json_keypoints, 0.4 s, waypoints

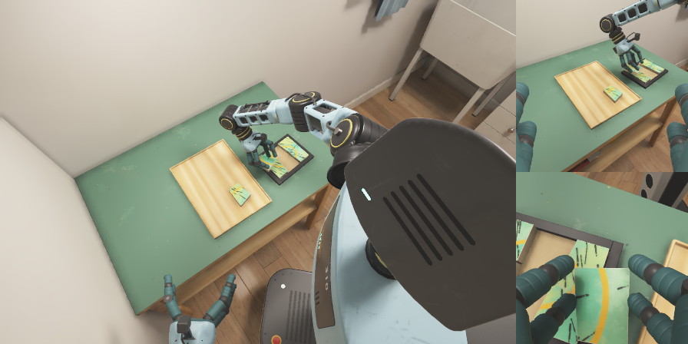R 285 -464 90, -63 23 -74, 34 94 0, 42, tips 19 -29 131, 19 29 131, -19 30 131, -19 -30 131. L 353 53 388, 16 -92 -34, -98 -17 0, 112, tips 19 66 131, 19 -66 131, -19 -66 131, -19 66 131. Base. Camera 212 131 1047, 9 -49 -87, -99 -17 -1
{"right": {"points": [360.2, -491.5, 179.8, 274.4, -493.3, 90.5, 295.5, -435.1, 90.4], "thumb": [18.6, -29.4, 131.3], "index": [18.6, 28.7, 131.4], "middle": [-18.6, 29.9, 131.2], "ring": [-18.6, -29.7, 131.3]}, "left": {"points": [333.5, 163.8, 429.6, 288.3, 41.3, 388.3, 418.0, 64.2, 388.6], "thumb": [18.6, 66.1, 131.0], "index": [18.6, -66.1, 131.0], "middle": [-18.6, -66.1, 131.0], "ring": [-18.6, 66.1, 131.0]}, "base": [0.0, 0.0, 0.000]}

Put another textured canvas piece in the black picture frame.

{"right": {"points": [337.7, -478.4, 174.3, 257.4, -510.3, 85.4, 256.8, -448.0, 85.4], "thumb": [18.6, -29.5, 131.4], "index": [18.6, 28.5, 131.0], "middle": [-18.6, 23.8, 129.3], "ring": [-18.6, -22.8, 129.4]}, "left": {"points": [331.6, 164.1, 429.3, 288.0, 41.1, 387.9, 417.4, 65.7, 388.1], "index": [18.6, -66.2, 131.0]}, "base": [-0.1, 0.1, 0.000]}
